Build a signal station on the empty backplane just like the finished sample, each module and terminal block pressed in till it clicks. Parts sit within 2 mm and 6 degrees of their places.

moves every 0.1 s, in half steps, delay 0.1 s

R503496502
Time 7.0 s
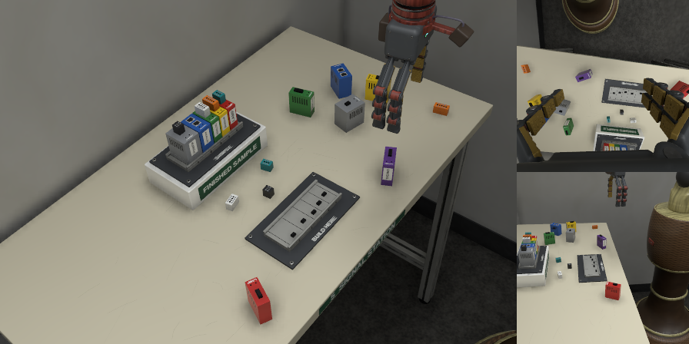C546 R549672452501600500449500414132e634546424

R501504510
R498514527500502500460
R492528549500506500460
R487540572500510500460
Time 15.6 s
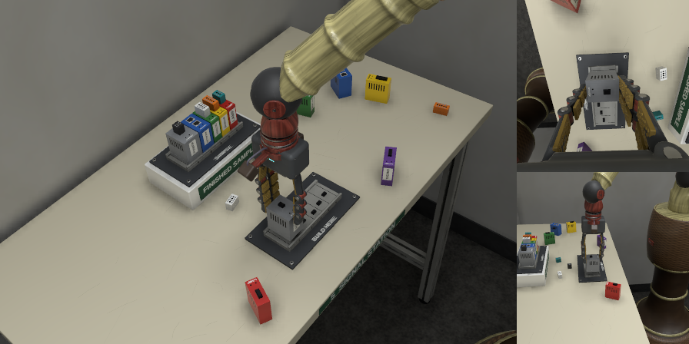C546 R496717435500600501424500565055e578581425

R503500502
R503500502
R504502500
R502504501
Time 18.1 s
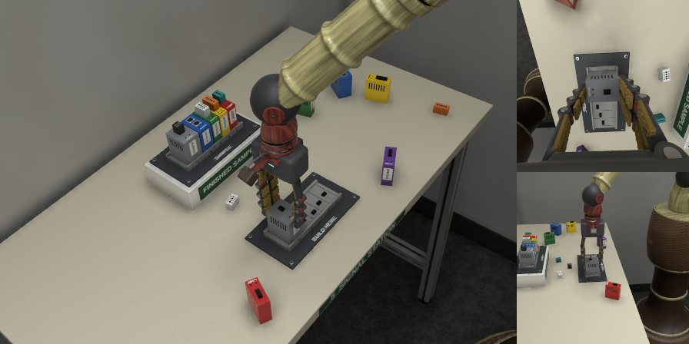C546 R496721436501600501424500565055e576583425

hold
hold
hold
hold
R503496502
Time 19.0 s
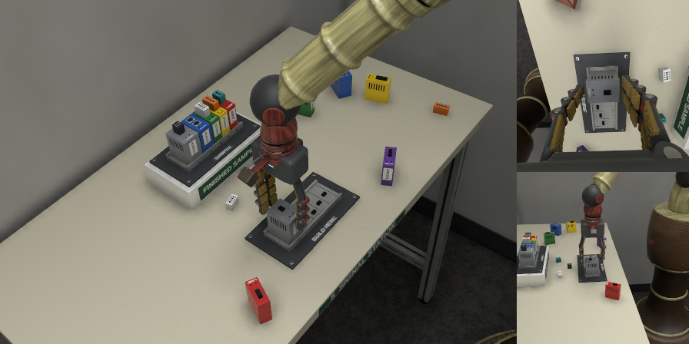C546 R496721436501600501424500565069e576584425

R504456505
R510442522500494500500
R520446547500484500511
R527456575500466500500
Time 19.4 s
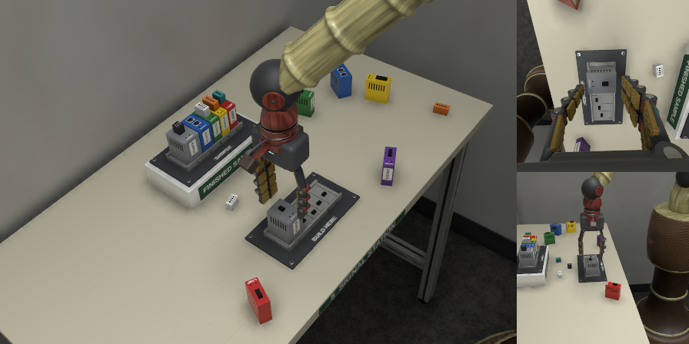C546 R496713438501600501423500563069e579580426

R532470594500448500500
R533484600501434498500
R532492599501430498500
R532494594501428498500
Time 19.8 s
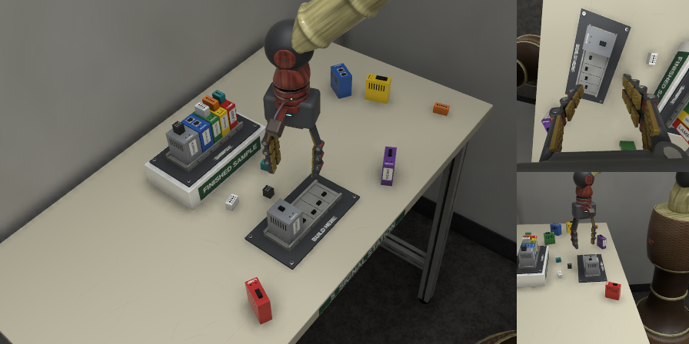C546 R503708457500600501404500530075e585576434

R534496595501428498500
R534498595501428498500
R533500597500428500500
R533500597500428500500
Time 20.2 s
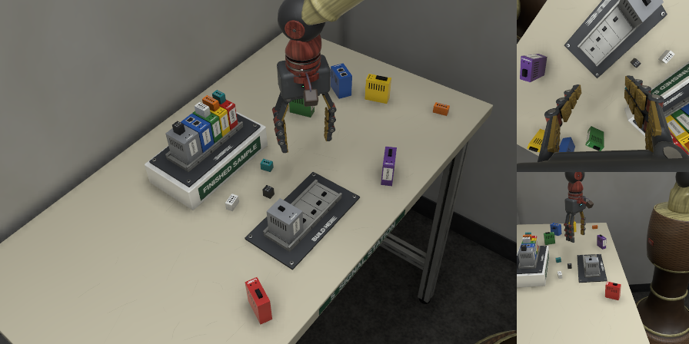C546 R509708476500600500402500479080e587575443

R534502595502428501500
R534502595503428499500
R534504595503428499500
R531502596501428498500
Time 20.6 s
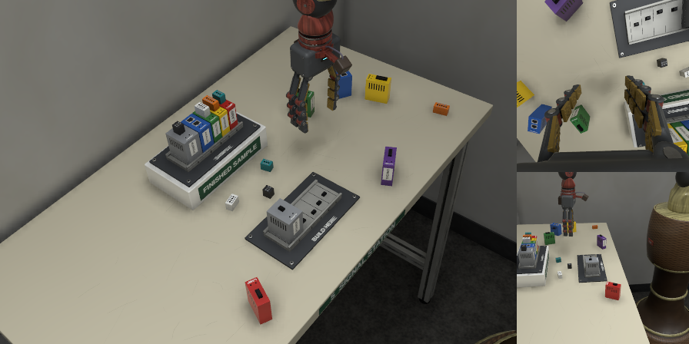C546 R515709496500600500425500434080e590577453

R534504595501428498500
R533502597502428501500
R534504595502428501500
R532502594502430501500
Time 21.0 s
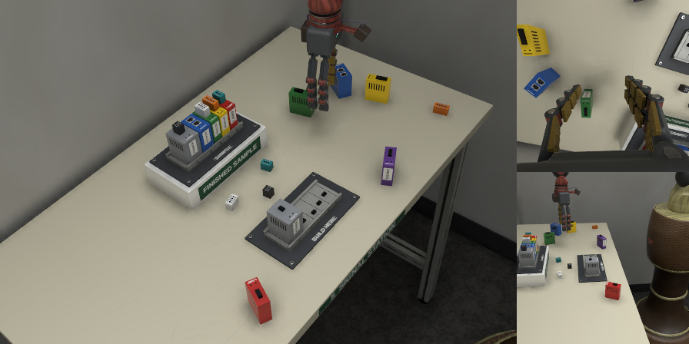C546 R522711515500600499468499405080e592581463

R533506592501430498500
R532504594503436499500
R531504591503444499500
R529502580502462501500
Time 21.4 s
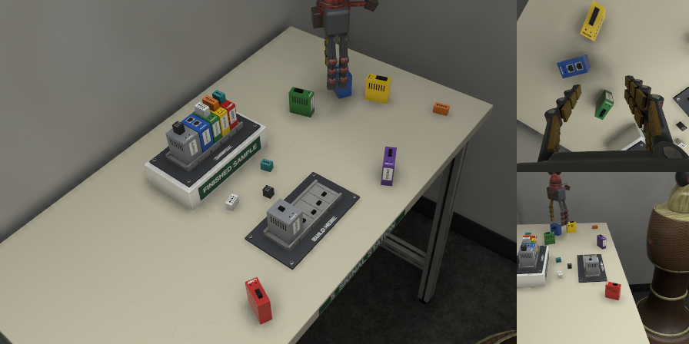C546 R528712535500600499515499401080e594586473

R523502566502478501500
R516498547502490501500
R512498531
R508498514
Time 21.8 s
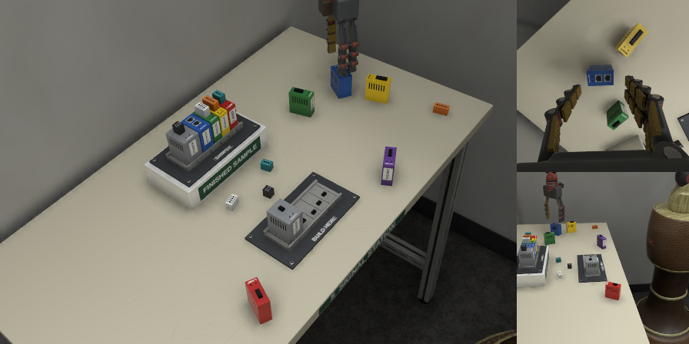C546 R532713548500600499530499405080e596590481

hold
hold
hold
hold
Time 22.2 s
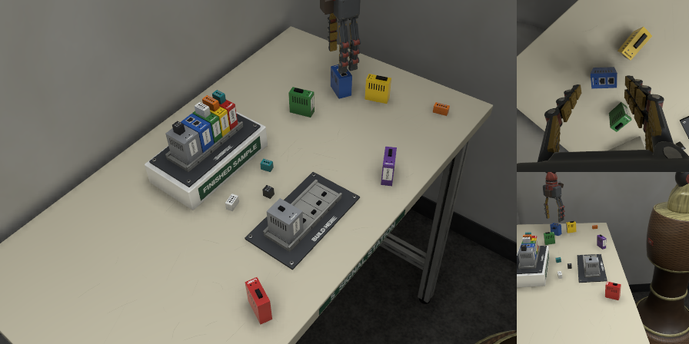C546 R533713549500600500529500404080e597591482

hold
R500496496
R499496495
hold
hold
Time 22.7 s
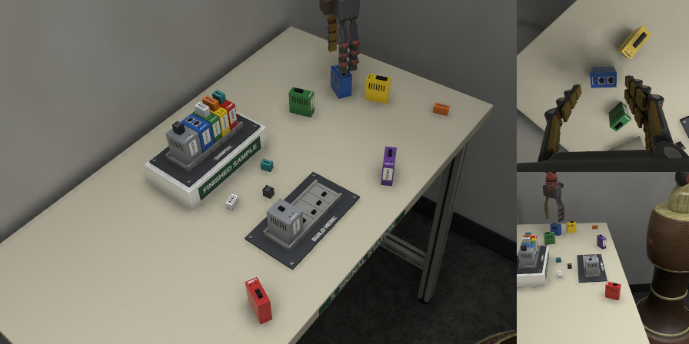C546 R533713549500600500529500404080e596591482

hold
R502512497
R500530496
R501542494
R499538497
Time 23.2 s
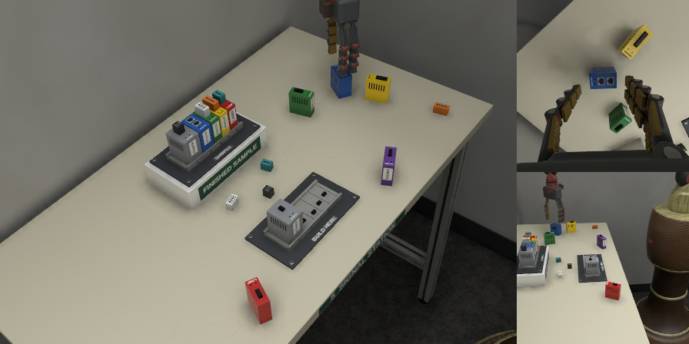C546 R533716548500600500529500404080e596593482

R501528498
R502520497500500500467
R502510497
R502504497
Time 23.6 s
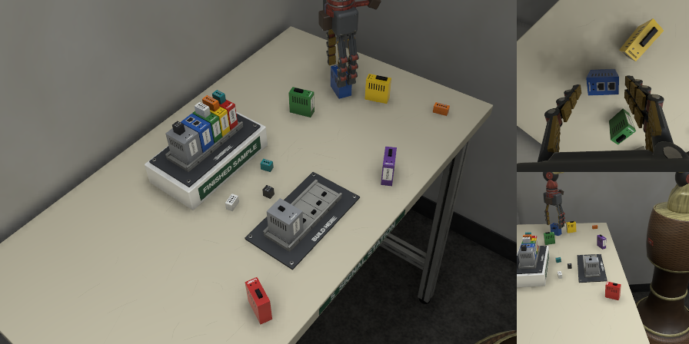C546 R532723548500600499529499404080e594596484

hold
hold
R501496498
hold
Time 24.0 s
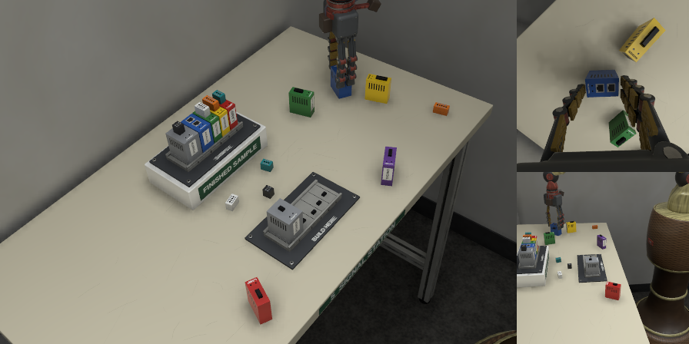C546 R533724548500600499529499404061e594597484

hold
R498484487500502500500
R495470474500506500500
R486462442502522501500
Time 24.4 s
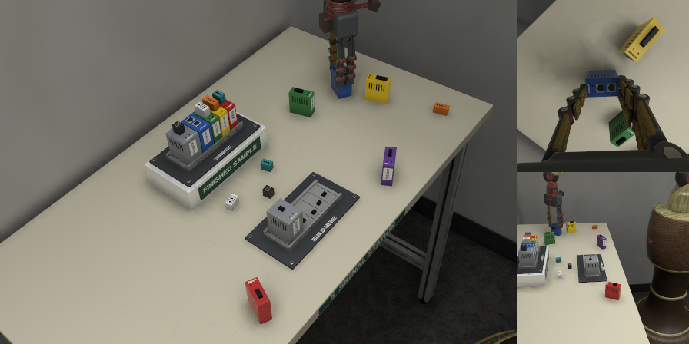C546 R532724547500600499529499404055e594597483

R480466413500540500500
R477474399500558500500
R475476406500568500500
R477482411498574499500
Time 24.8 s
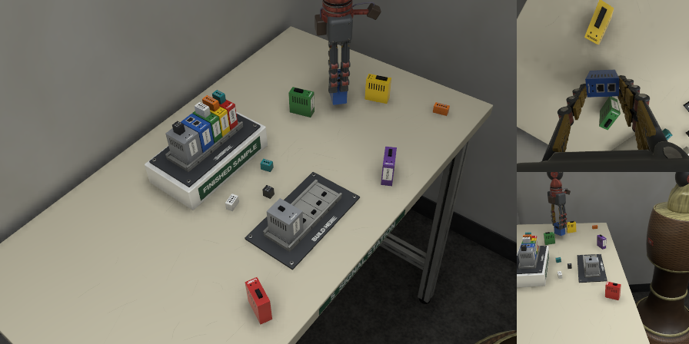C546 R528718533500600500503501400055e594588474

R478482412497574501500
R479482410497574501500
R479480410499574502500
R479482410499574502500
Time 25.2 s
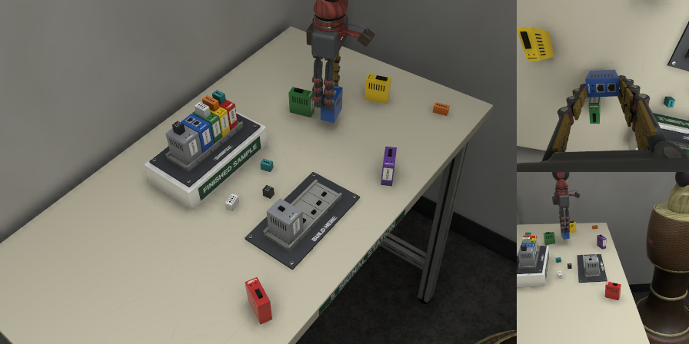C546 R523715515500600501453500412055e592582464

R479484410497574501500
R478484412497574501500
R480484413497576501500
R480484413499576502500
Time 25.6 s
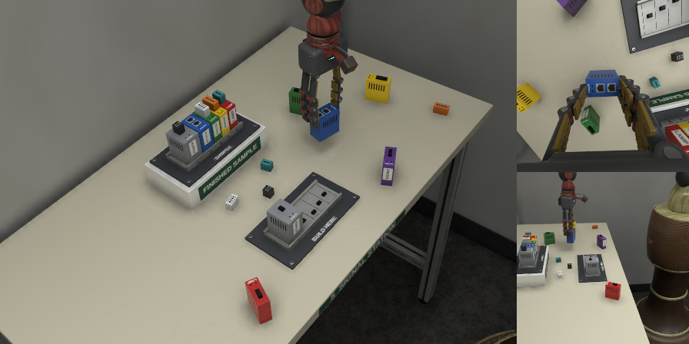C546 R518712497500600501415500448055e591578454

R481484411499574502500
R479484410499574502500
R478486412497574501500
R480486413497574501500
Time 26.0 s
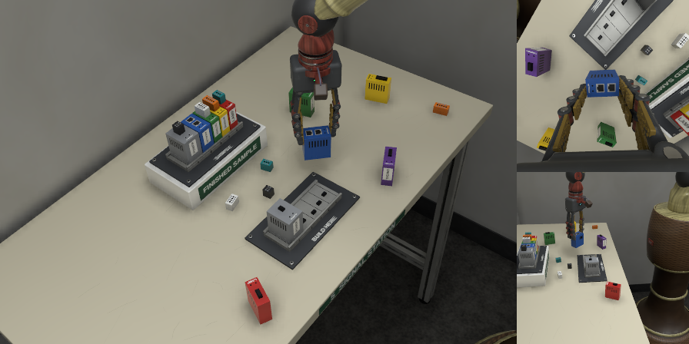C546 R513710478500600501400500498055e590575445

R480488413497574501500
R479488410499568502500
R479490410499560502500
R481496416499542502500
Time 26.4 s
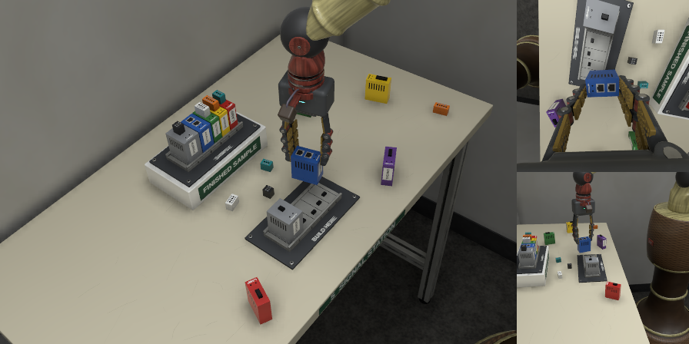C546 R508708460500600501412500548055e588573436

R484504430497524501500
R487524455
R492542479
R497544493499500502500
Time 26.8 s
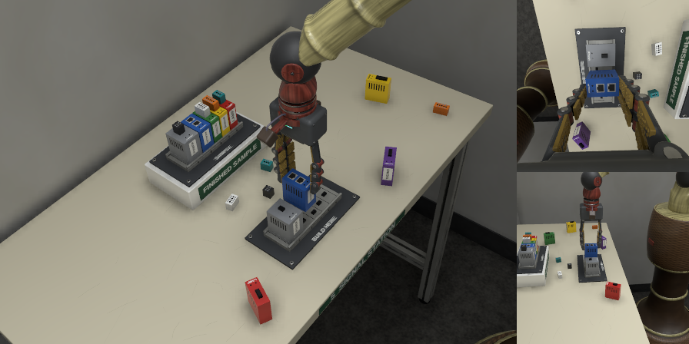C546 R504710446500600501424500565055e586575429

R499530497
R501512498
hold
hold
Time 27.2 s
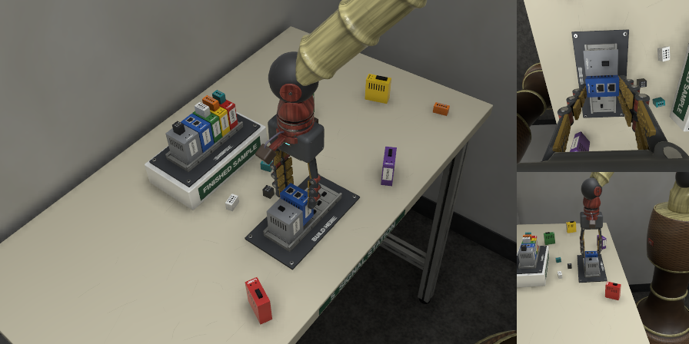C546 R503717445500600500424500565055e582579429

hold
hold
hold
R505496503
hold
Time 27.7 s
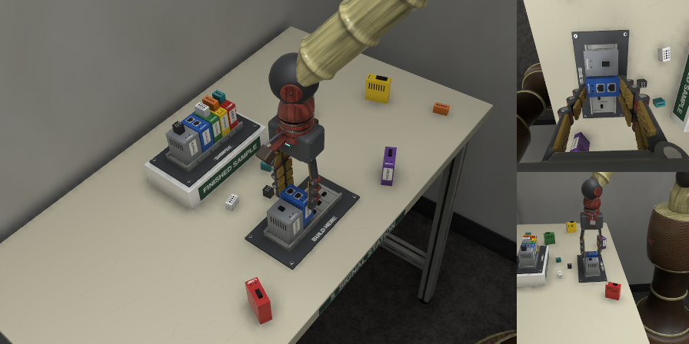C546 R503717445500600501424499565055e582579429

R505496503
hold
R503496502
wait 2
R503498499
R501500498
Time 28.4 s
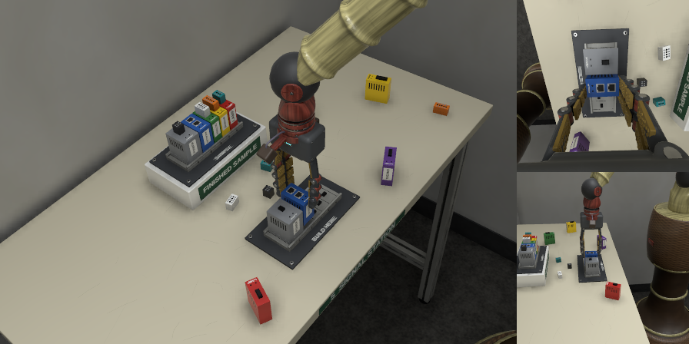C546 R503717445500600501424499565055e582579430

R503502499
R503502499
R504504500
R503504499
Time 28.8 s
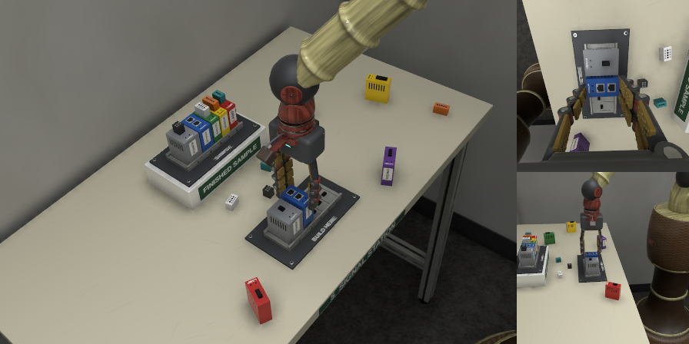C546 R503719445500600501424499565055e582579430

R502504501
R502504501
hold
hold
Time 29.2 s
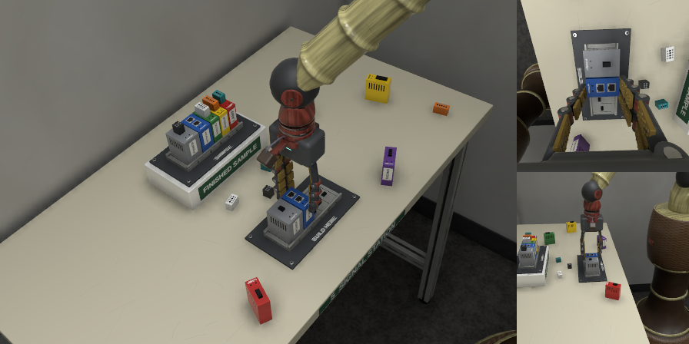C546 R503720445500600500424500565055e581580430

R503504502
R503508502
R503514502
R503518502
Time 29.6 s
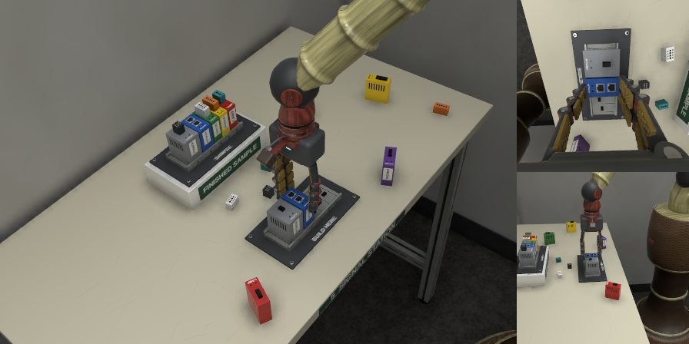C546 R503720445500600500424500565055e581580430

R503520502
hold
hold
R503510502
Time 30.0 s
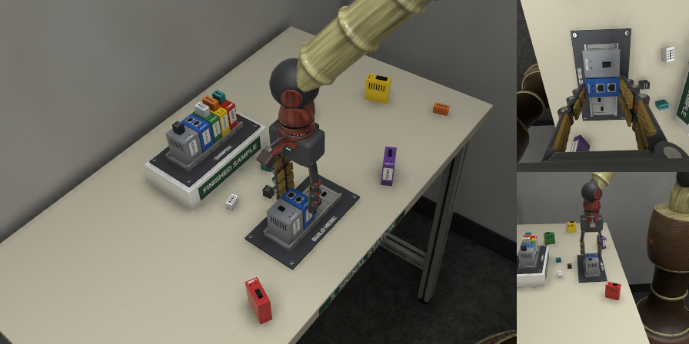C546 R503720445500600500424500565055e580581430

R503502502
R503496502
R503492502
hold
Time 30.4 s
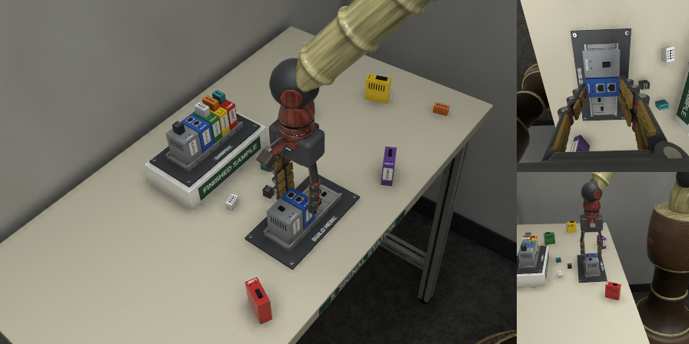C546 R503720445500600500424500565055e581581430

hold
R503494502
R503498502500500500514
hold
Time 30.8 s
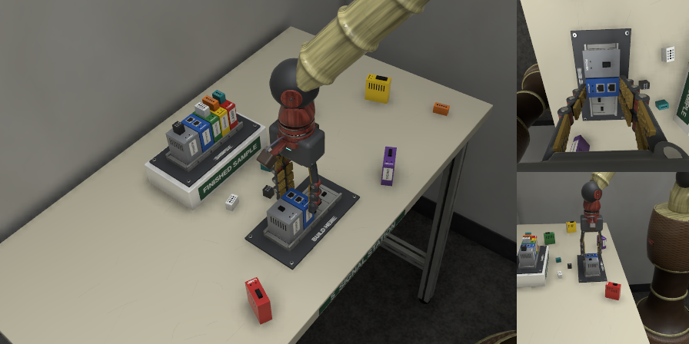C546 R503720445500600500424500565055e581580430

hold
hold
hold
hold
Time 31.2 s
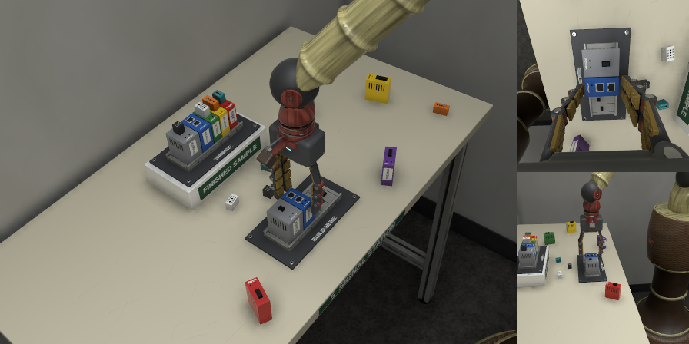C546 R503721445500600500424500565069e581580430

hold
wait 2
R502478501
R502458504
R504448524
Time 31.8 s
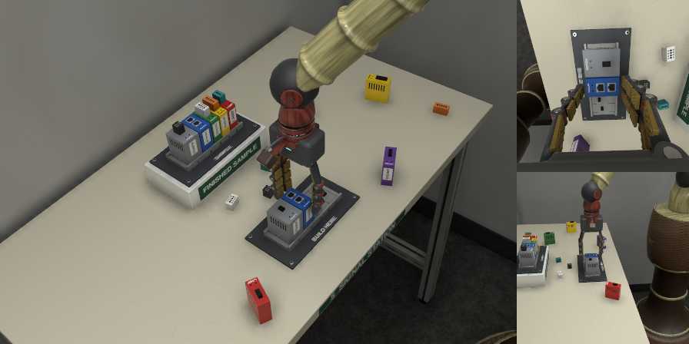C546 R503720445500600500424500565069e581580430

R508454549500498500511
R509468582500494500500
R509480606500492500500
R509490617500490500500
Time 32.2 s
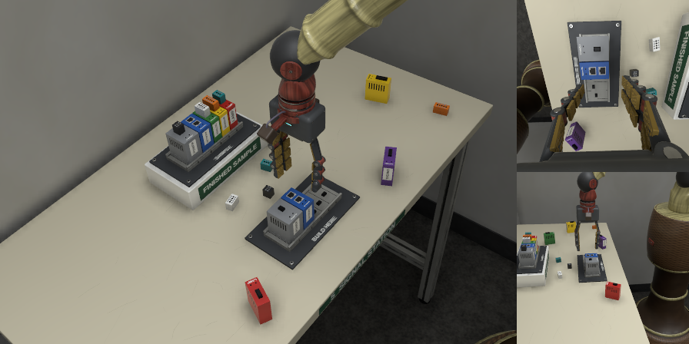C546 R504711454500600500423500563069e585576434

R510494618500490500500
R510498618501488498500
R510500618503488499500
R510502616503490499500
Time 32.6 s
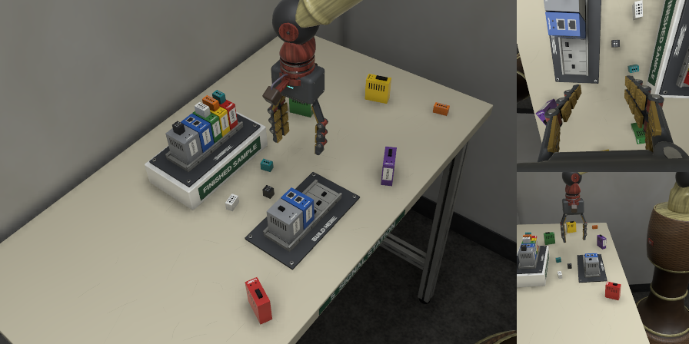C546 R505710478500600499418500558080e585579446

R511502617502490501500
R510502618502488501500
R510502618502488501500
R511502614502490501500
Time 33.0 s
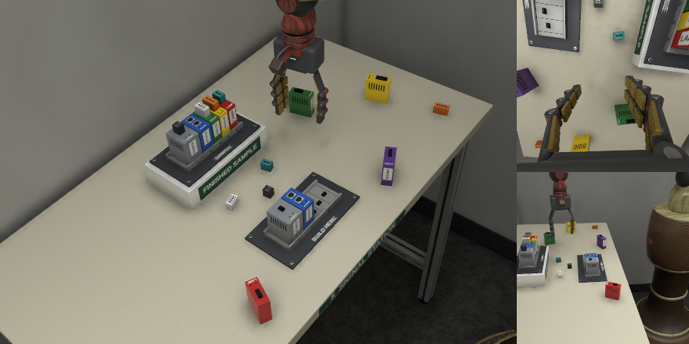C546 R507711502500600499414500551080e585585458

R509502608502492501500
R509502594502494501500
R507502577503496499500
R506500555
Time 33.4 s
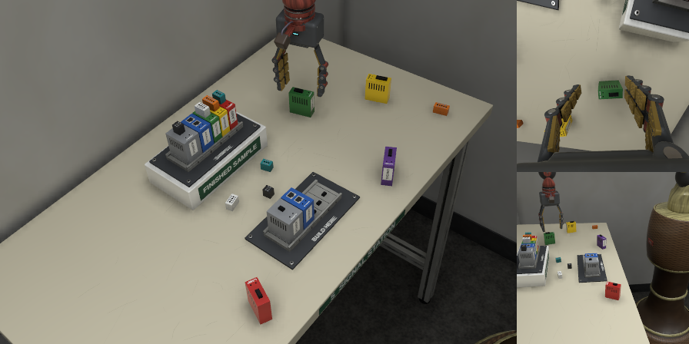C546 R509713524500600499411500545080e585593469

R504498535
R504496516502500501500
hold
hold
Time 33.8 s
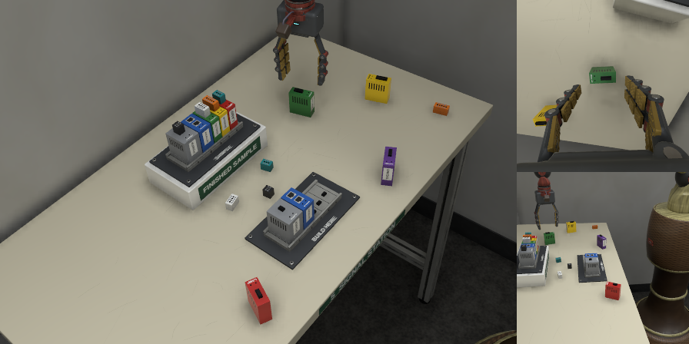C546 R510713533500600500410500544080e584596474

hold
hold
hold
hold
R502498497
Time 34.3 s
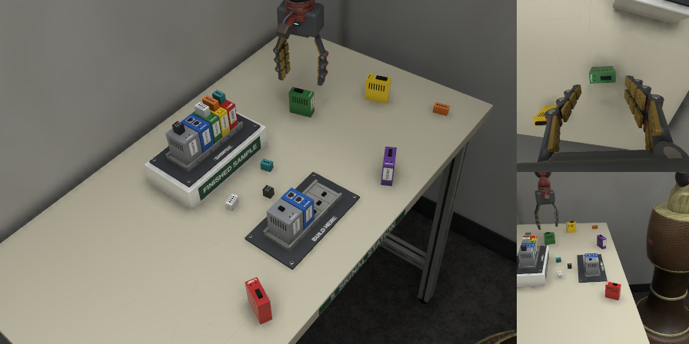C546 R510713533500600500410500544080e584596474

hold
hold
hold
R502512501
R503530502
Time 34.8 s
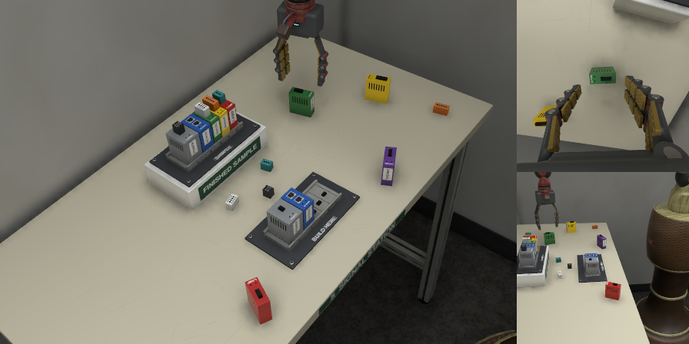C546 R509713532500600500410500544080e584596474

R504542500
R502536501
R501528498
R504520498500498500467
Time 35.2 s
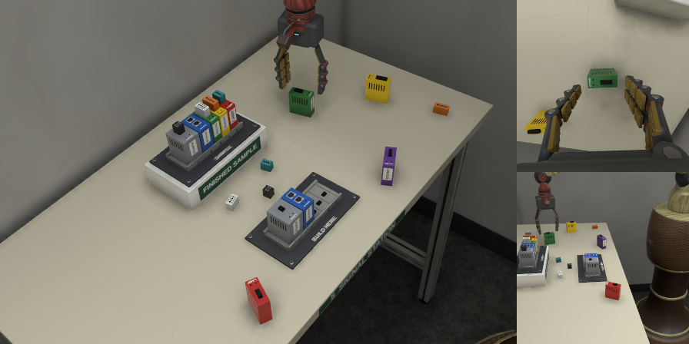C546 R509721533500600500410500544080e583600475

R504510498
R503506499
hold
hold
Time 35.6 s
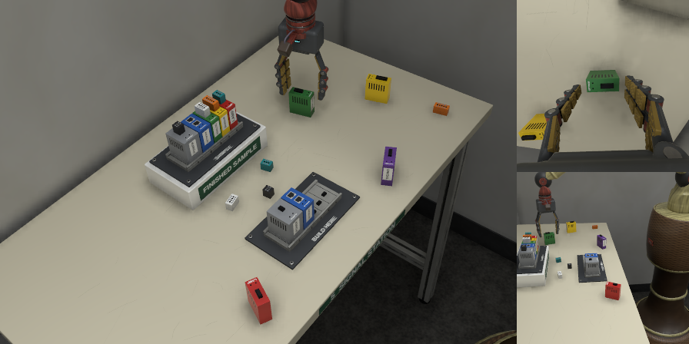C546 R510724533500600500410500544079e582602476

hold
hold
hold
hold
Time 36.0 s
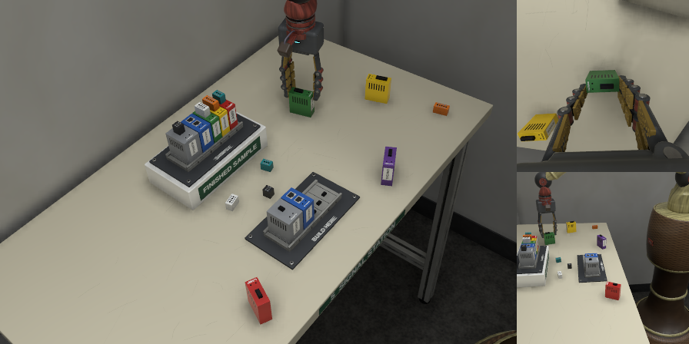C546 R510725533500600500410500544055e582603476

R502482489
R502468473500502500500
R503458441501504503490
R505462410500508500500
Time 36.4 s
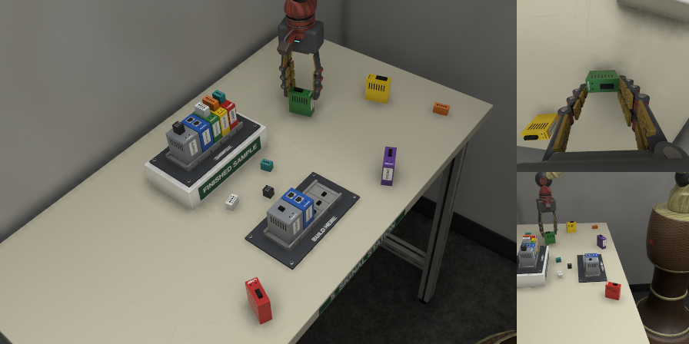C546 R509722531500600500410500544055e583600474

R504466388500510500500
R503470383498512499500
R503472383498512499500
R505474384497512498500
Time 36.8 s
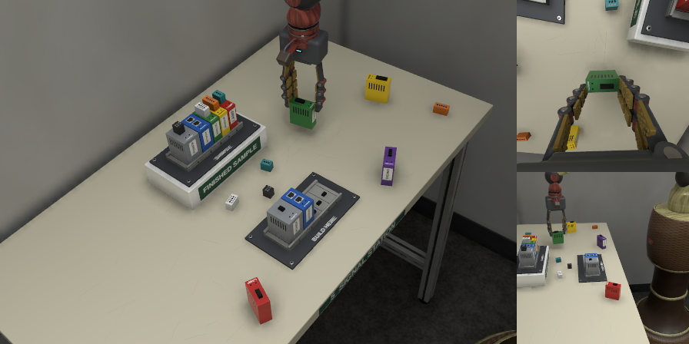C546 R510716510499600501413499550054e585588462

R506474382498512499500
R506476382498512499500
R506476382498512499500
R505478384497512501500
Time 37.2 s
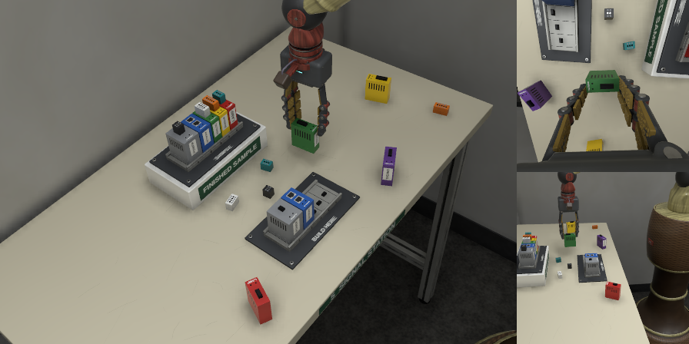C546 R510711486500600501418499557054e587579449

R504482385497512501500
R504484393497510501500
R504492409498506499500
R501504428498504499500
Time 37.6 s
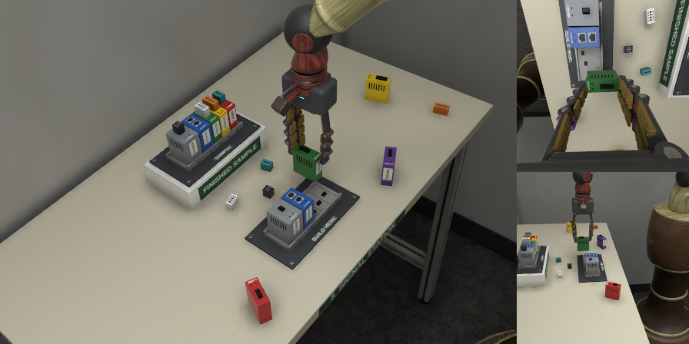C546 R510708463500600501423499564054e590573437

R499526455
R496542479
R499544495
R499532497
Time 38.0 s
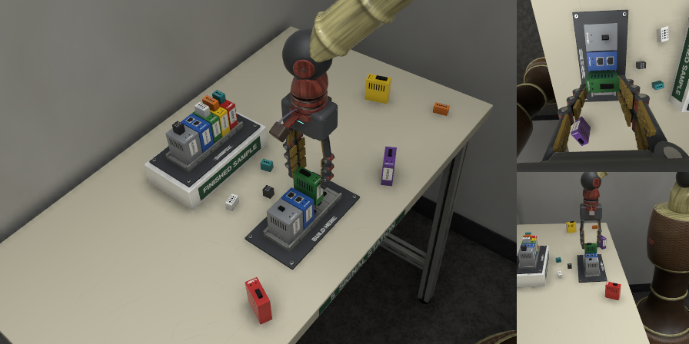C546 R509713452501600501424500565054e587575433

R501512498
hold
R503496499
hold
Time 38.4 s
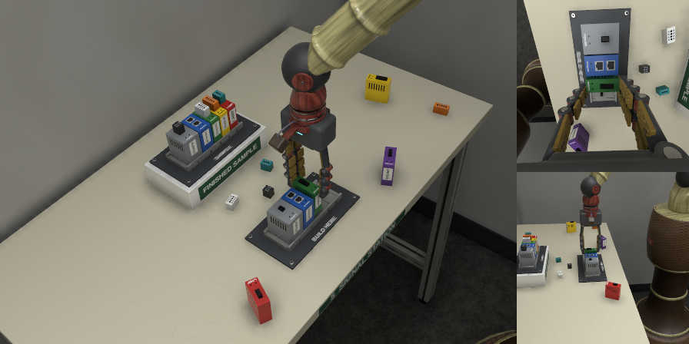C546 R509717451501600500424500565054e585577433

hold
hold
R503494502
R502494504
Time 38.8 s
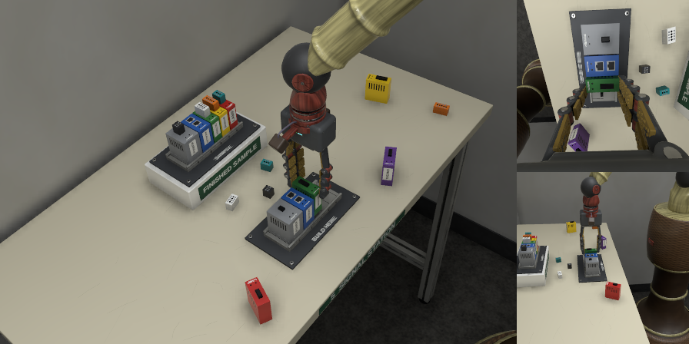C546 R509718451501600500424500565054e585577433

hold
hold
hold
R503498499
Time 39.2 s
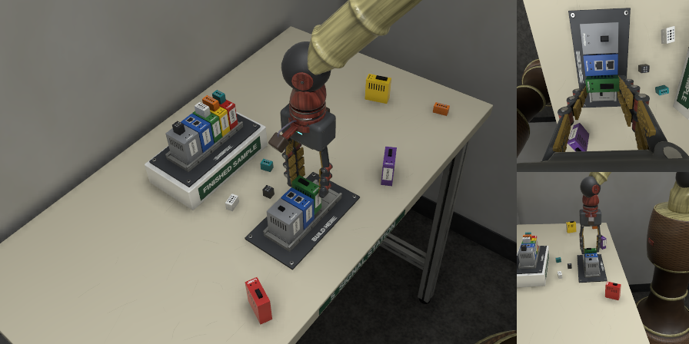C546 R509718452501600500424500565054e585577433

R503502499
R503504499
R503504499
R503502499
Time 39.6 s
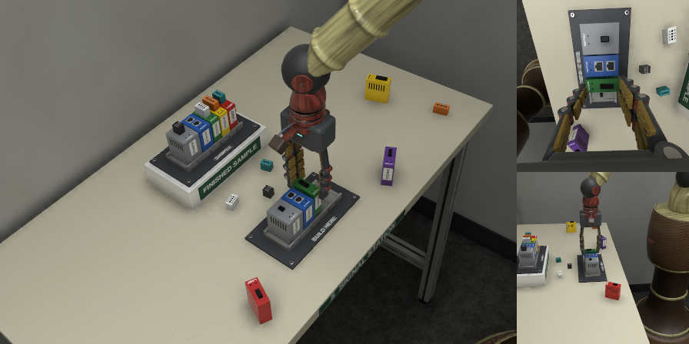C546 R509719451501600500424500565054e585578433

R504504500
R503504502
R503504502
hold
